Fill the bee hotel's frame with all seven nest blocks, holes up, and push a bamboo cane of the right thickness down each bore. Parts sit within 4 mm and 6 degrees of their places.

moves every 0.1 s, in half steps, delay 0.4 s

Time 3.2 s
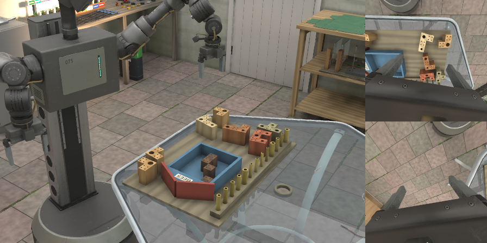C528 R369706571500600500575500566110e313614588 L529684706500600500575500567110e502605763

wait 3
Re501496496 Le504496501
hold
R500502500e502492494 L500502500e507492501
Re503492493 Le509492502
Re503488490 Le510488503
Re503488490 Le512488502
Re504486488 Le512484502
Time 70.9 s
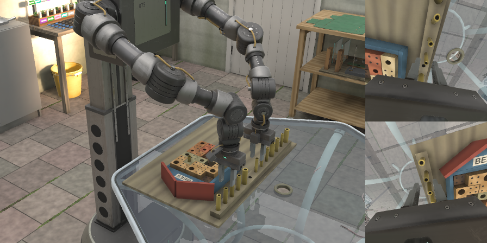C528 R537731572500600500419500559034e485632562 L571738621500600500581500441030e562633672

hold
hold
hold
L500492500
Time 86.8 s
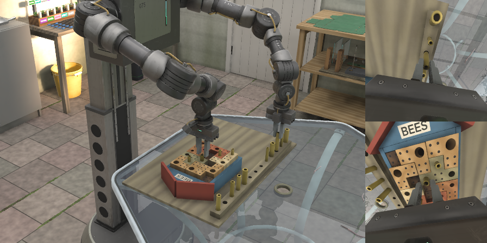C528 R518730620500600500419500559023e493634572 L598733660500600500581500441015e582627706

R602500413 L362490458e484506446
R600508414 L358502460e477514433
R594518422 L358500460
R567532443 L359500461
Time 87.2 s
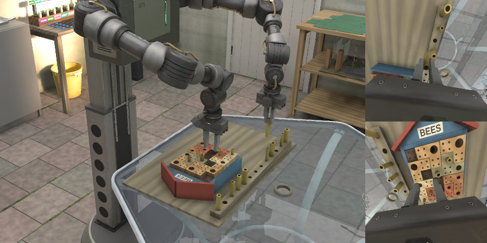C528 R527721611500600500419500559034e494624569 L583716656500600499581499441015e585615709

R540540466 L369502461500500500500
R517538485 L390508468
R507528495 L416512476
R500518500 L452518487
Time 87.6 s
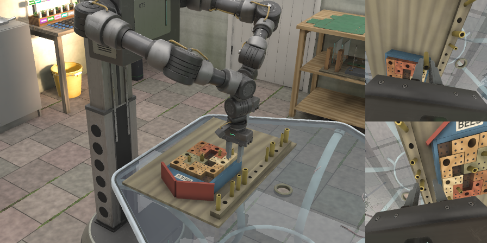C528 R547723595499600501419499559034e498623574 L555716648500600499581500441015e581618697

R502512501 L477520494
L493516499
L499510502
hold
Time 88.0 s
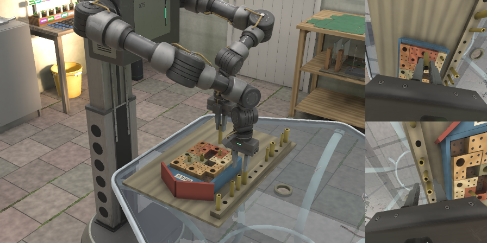C528 R550730592500600501419499559034e500628580 L534717641500600500581500441015e573623683

R498500499 L501502498
hold
hold
hold
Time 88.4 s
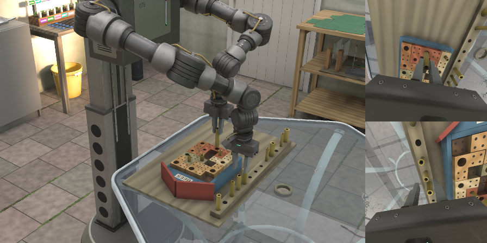C528 R551731592500600500419500559034e500629581 L533720641500600500581500441015e571626681

R499504502 L500502500
R497508500 L501506498
R498514499 L501510498
R501516498 L500514500
R500520500 L499518502
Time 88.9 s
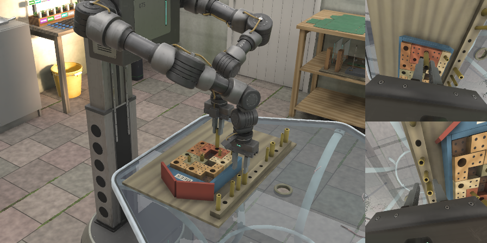C528 R550731592500600500419500559034e500629581 L533720641500600500581500441015e571626681

R499520502 L499522502e497510500
R499522502 L500530500e494514498
R502520501 L498538499
R500520500 L498546499
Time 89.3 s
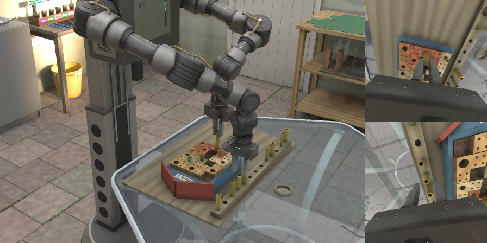C528 R550734592500600500419500559034e500631582 L533723641500600500581500441015e571627681

R500518500 L500550500
R500516500 L500542500
R500512500 L500532500
R500510500 L500518500
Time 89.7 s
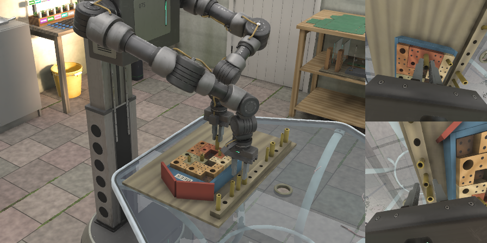C528 R550738592500600500419500559034e500634585 L533729641500600500581500441015e570631680

R500506500500500500466 L500510500500500500510
L500504500500500500508
hold
hold
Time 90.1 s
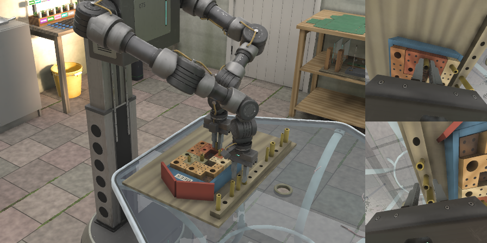C528 R550741592500600500419500559034e500637587 L533737641500600500581500441015e567637681

hold
hold
R500496500 L500492500
R500470500 L500464500
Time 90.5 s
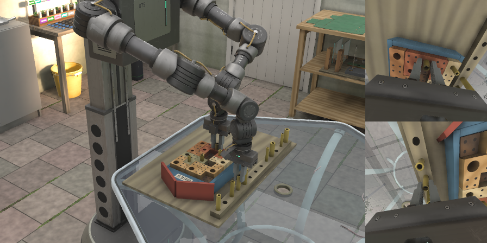C528 R550742592500600500419499559015e500637588 L533738641500600500581500441023e567638681

R500438500e498446458 L502434501500500500507
R499408502 L509420505
R494398508500500500500 L524428512
R482410532 L561454526e541452541
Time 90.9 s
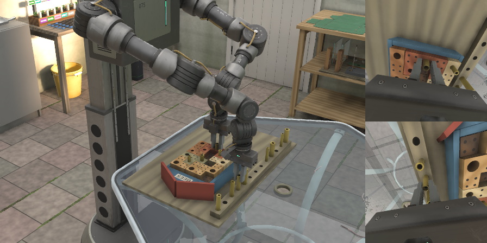C528 R550741592500600500419499559015e500637588 L533737641500600500581500441023e567637681

R468436562 L597476540
R454468589 L623494551
R451486599e503498505 L632498556
R455500587e506504512 L635500555
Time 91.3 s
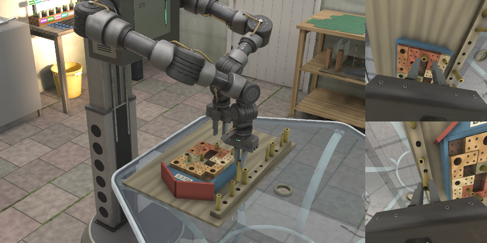C528 R550724593501600500419500559015e500625578 L536723642500600500581500441030e572628683

R467506560 L632500553
R478512534 L632500553
R489512517 L632500553e516482559
R495512506 L631504552e511484547
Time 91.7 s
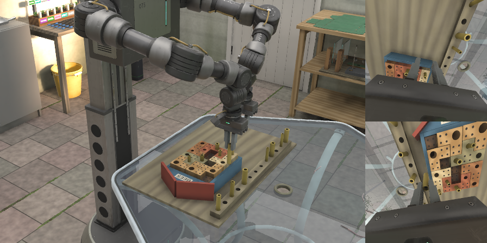C528 R541717610501600500419500559015e499621575 L561721652500600500581500441030e581622698

R500510503 L625512549e506494528
L592528539e500512510
L560540525
L527542511
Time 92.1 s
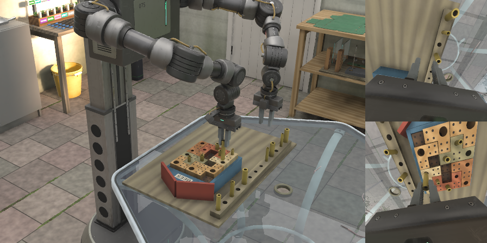C528 R537719616500600500419500559015e500622577 L587721663500600500581500441030e586618713

L510530503
L501518498
L498510499
L500506500
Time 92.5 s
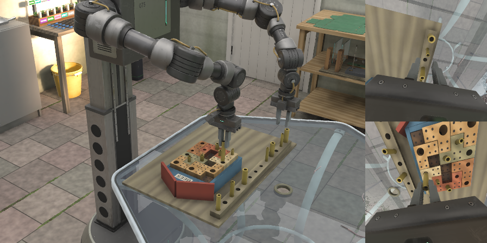C528 R537720617500600500419500559015e500623578 L604727670499600500581500441030e586619716

hold
hold
hold
R498502499 L498504499
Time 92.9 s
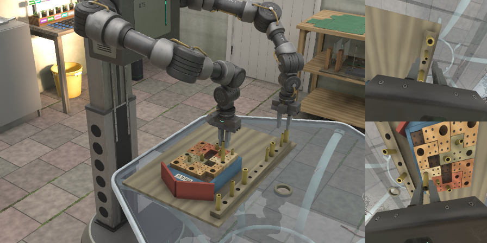C528 R537720616500600500419500559015e500623578 L605731670500600500581500441030e585623714

R500506500 L498508499
R500510500 L500514500
R500514500 L500516500
R500518500 L500520500
R500522500 L500520500
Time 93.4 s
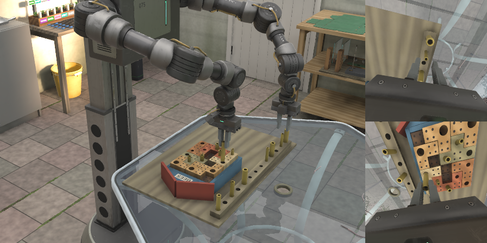C528 R537721616500600500419500559015e500623578 L605732670500600500581500441030e585623714

R499530502 L499522502
R499540502 L499522502
R500546500 L498520499
R500548500 L501518498
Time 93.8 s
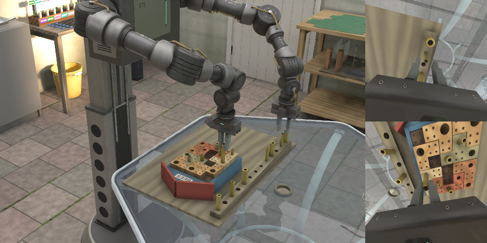C528 R537724616500600500419500559015e500625578 L605735670500600500581500441030e584626713

R500540500 L500516500
R499532502 L500514500
R500518500 L500508500
R498510499500500500510 L500504500500500500470
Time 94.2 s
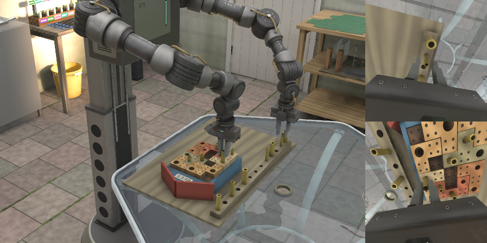C528 R537732616500600500419500559015e499630580 L605739670500600500581500441030e583629712

R500502500500500500508
L498502499
hold
hold
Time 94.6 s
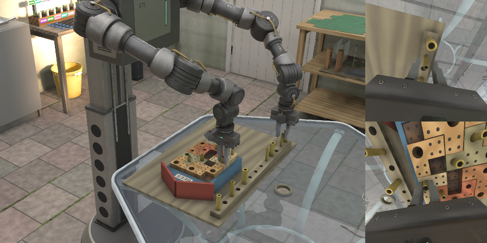C528 R537738616500600500419500559015e499635583 L605742670500600500581500441030e582631711

hold
R500494500 L500494500
R500470500 L500466500
R501442498500500500516 L498430499
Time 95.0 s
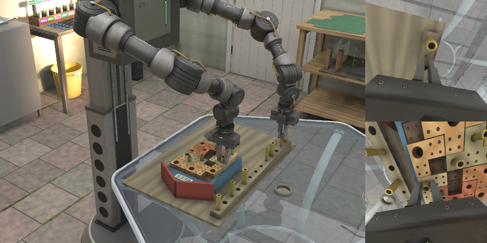C528 R537738616500600500419500559023e499635583 L605742670500600500581500441011e582631710

R504424495 L488392496e526418534
R510428490 L471376492e525410533
R535448472 L441384481e518422519
R563474451 L410412468e507448503
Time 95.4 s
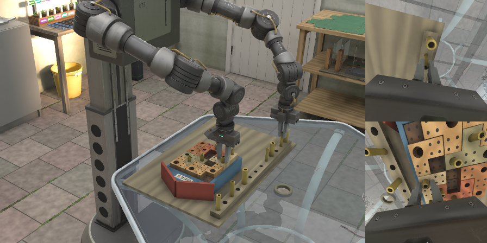C528 R537734617500600500419500559023e499634582 L605738670500600500581500441011e583630711

R583502439 L385450458e499478482
R583522439 L371480452e493500458
R559534455 L364496452e488508442
R534538476 L364498452
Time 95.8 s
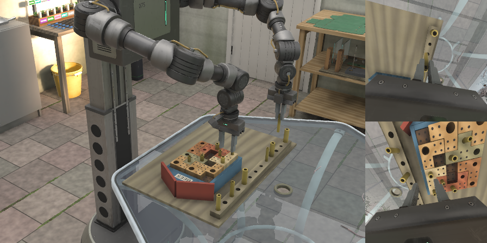C528 R542722613500600500419500559039e500625579 L597716668501600500581499441011e587614718

R512536492 L361500452
R504524495 L363500450
R498516499 L365500450
R500510500 L365502450e448504389
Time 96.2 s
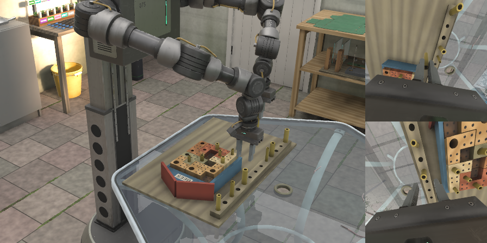C528 R556726603499600501419499559039e504625588 L572711658500600500581500441011e586612711

L367504451e436496382
R500502500 L377510455e432506393
L404524466e441526424
L438538478
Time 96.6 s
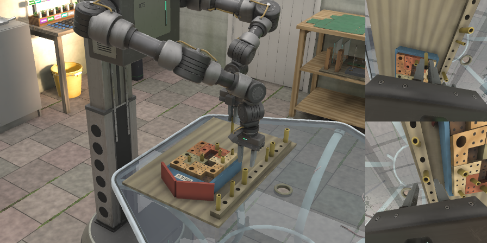C528 R557731602500600500419499559039e505630593 L545711648500600500581500441011e580616694

L473538491
L491530498
L500518500
R499500502 L500510500
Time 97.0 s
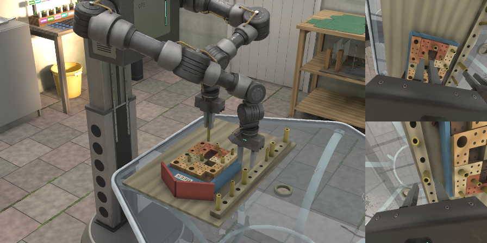C528 R557731602500600500419500559039e505631594 L522714640500600500581500441011e568618673

L498504499
hold
hold
L502500501
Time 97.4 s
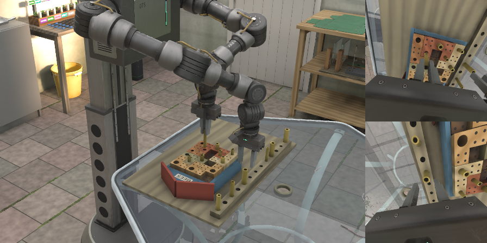C528 R557731602500600500419500559039e505631594 L520720639500600500581500441011e564623670

hold
R500502500 L500502500
R500506500 L500504500
R500512500 L502508501
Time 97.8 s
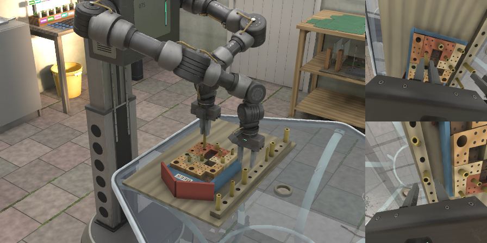C528 R557731602500600500419500559039e505631594 L520720639500600500581500441011e564624670

R500514500 L502510501
R500518500 L502516501
R500520500 L500520500
R498522499 L500526500
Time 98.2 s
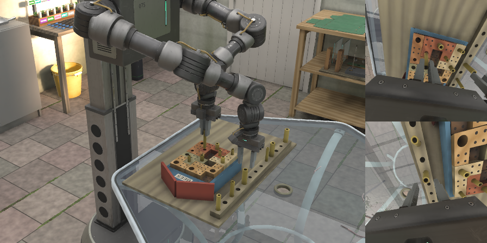C528 R557732602500600500419500559039e505631594 L520721639500600500581500441011e564624670

R500522500 L498534499
R500520500 L500544500
R500518500 L500550500
R500516500 L500546500
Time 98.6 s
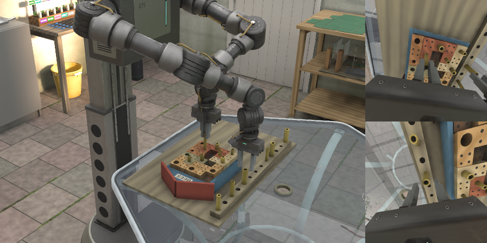C528 R557736602500600500419500559039e505634597 L520724639500600500581500441011e564626671

R500514500 L500536500
R500512500 L499526502
R500508500 L500514500
R500504500498500499461 L498506499498500499510
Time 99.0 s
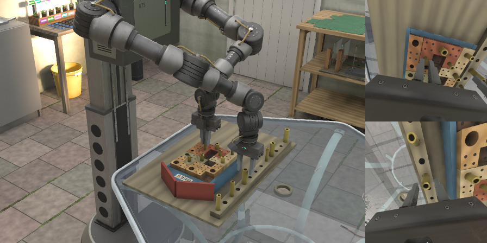C528 R557740602500600500419499559039e505637601 L520733639500600500581500441011e562633672

R500502500 L500502500500500500508
L500502500500500500500
L500500500
hold
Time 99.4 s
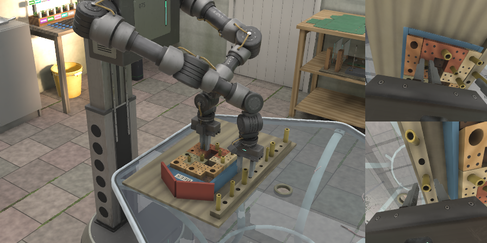C528 R557742602500600500419500559039e505640605 L520738639500600500581500441011e561637672

hold
R500482500 L500482500e504482495
R500448500 L500450500e512460492
R498412499 L504428501500500500520
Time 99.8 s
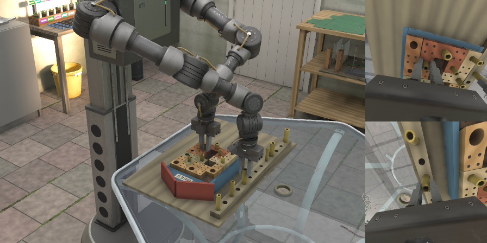C528 R557742602500600500419500559020e504640605 L520738639500600500581500441019e561637673

R493392499e499414412 L509422505
R466400504502500501500e483428407 L535438518
R425428506 L572462532
R387460509 L603486547
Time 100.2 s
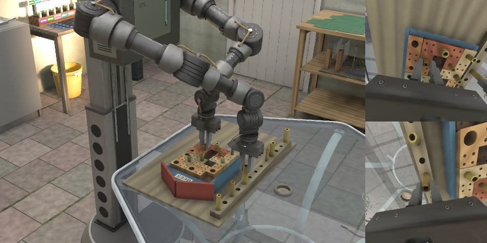C528 R557736602500600499419501559020e505636600 L521732639500600499581500441019e562633672

R366482510 L619496553
R358496511 L624500557e557474598
R352502511e435510427 L627500556e550472597
R367502511e450500444 L627498556e541474592
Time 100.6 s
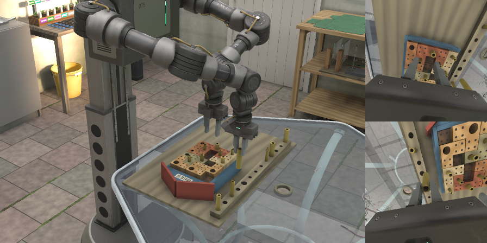C528 R548719603501600499419501559020e501623580 L530721644500600500581500441039e569624676

R393506508e462502461 L624500557e534478589
R425510506e473508476 L628500558
R458514504e485514490 L625500555
R477516502e491514495 L628500558
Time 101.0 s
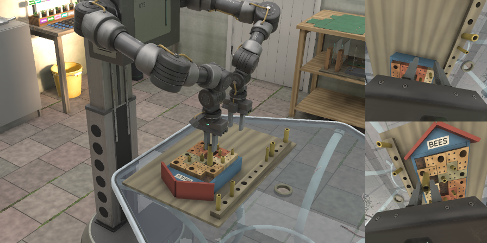C528 R520717604501600500419501559020e488623562 L555721655500600500581500441039e581618696

R492512501e496510499 L627500556
R497508500e497504497 L624504554
L619510553
L598522544
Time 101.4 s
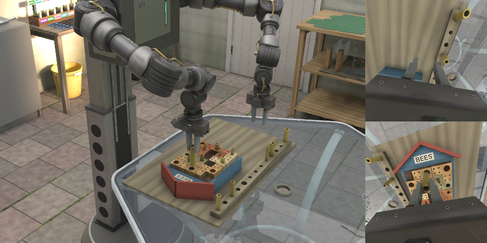C528 R507719605500600500419500559020e482624556 L580721666500600500581500441039e586614713

L566538530
L534542515
L512532504
L503520500
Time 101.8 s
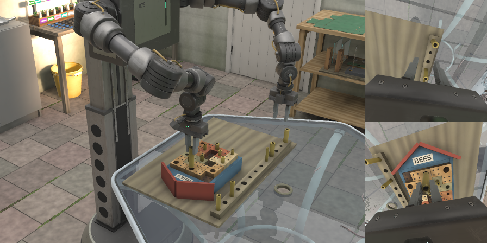C528 R507720605500600500419500559020e482626556 L605722677500600500581500441039e588613721

L498514499
hold
hold
L500500500
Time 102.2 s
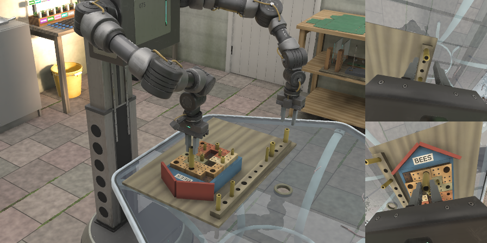C528 R507720605500600500419500559020e482626556 L612730680500600500581500441039e587619720

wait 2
R500502500 L500504500
R500506500 L500510500
R500512500 L500514500
R500514500 L500516500
R499518502 L498520499
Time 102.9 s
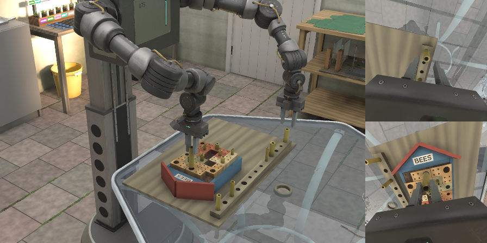C528 R507720605500600500419500559020e482626556 L612731680500600500581500441039e586620719

R499522502 L498522499
R500530500 L500520500
R500538500 L500520500
R500546500 L500520500
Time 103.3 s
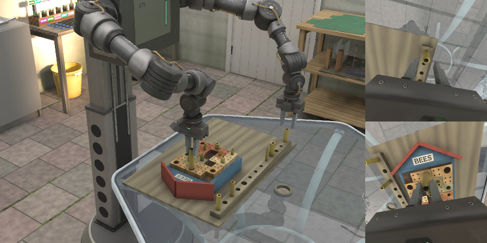C528 R507722605500600500419500559020e482627557 L612734680500600500581500441039e586622719

R500550500 L500520500
R500542500 L500516500
R498532499 L500512500
R498518499 L500508500
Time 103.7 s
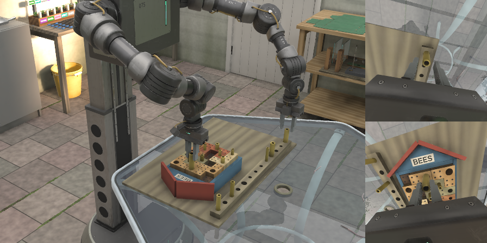C528 R507728605500600500419500559020e481631558 L612738680500600500581500441039e585626717

R500510500500500500510 L500506500500500500461
R500502500500500500508
hold
hold
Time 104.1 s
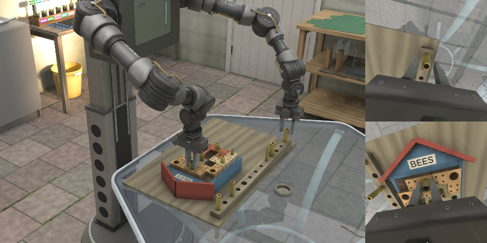C528 R507737605500600500419500559020e480637559 L612741680500600500581500441039e584629716

R500494500 L499494502
R499466502e506472489 L499464502
R500434500500500500506e510452485 L497428500
R505420491e508442481 L489392494e522426543
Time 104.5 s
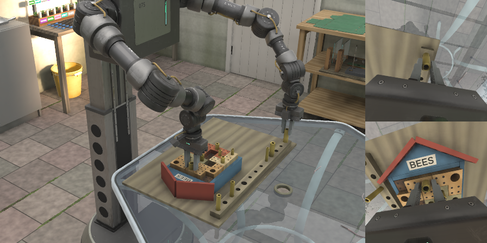C528 R507738605500600500419500559028e480638560 L612742680500600500581500441020e583629715

R512428476e500444477 L472376487e520418542
R531452443 L441384471
R550476407 L411410451
R560494381 L388452438
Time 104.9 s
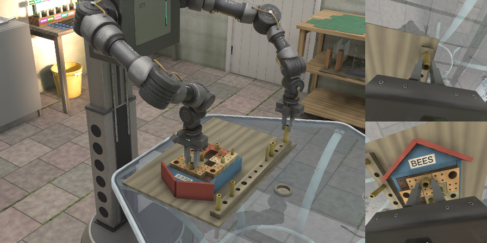C528 R507732605500600500419500559028e481634558 L612736680500600500581500441020e585624718

R564500374 L378480432
R566506374e496482492 L370496431e492508434
R564512382e509490505 L371500434e486510422
R549528411e514508514 L371502434e479514411
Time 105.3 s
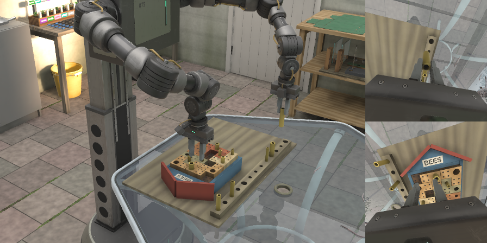C528 R513721595500600500419500559034e479624553 L601714675501600499581499441020e588610724

R530542444 L372500432e473518406
R513544474 L370500431e463520396
R506532489 L370500431e456516392
R500520500 L370500431e444520388
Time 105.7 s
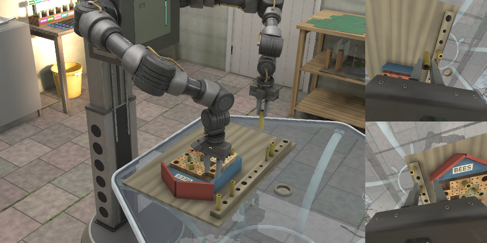C528 R526722570499600501419499559034e478621551 L576711661500600500581499441020e587610712

R499512502 L372498432e436518389
L370498431e424512387
L372500432e414496387
L375500432e406494393
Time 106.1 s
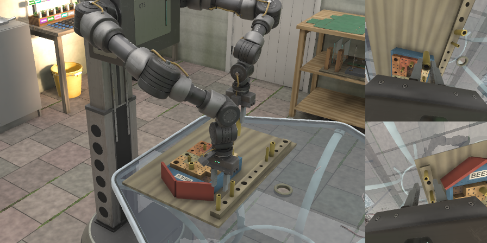C528 R530730562499600500419499559034e480625555 L551711647500600500581500441020e580614692

L373500431
L374504434
L381510437
L408524451
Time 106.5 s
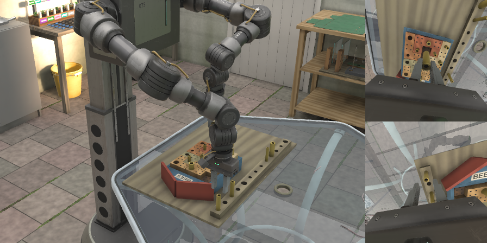C528 R530731562500600500419500559034e480626555 L525711633500600500581500441020e566616670

L438536468
L471538485
L491530495
L500520500
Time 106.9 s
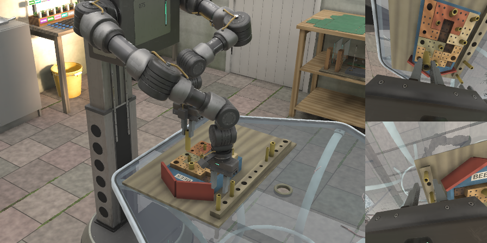C528 R530731562500600500419500559034e480626555 L500712620500600500581500441020e545618652

L500512500
hold
hold
hold
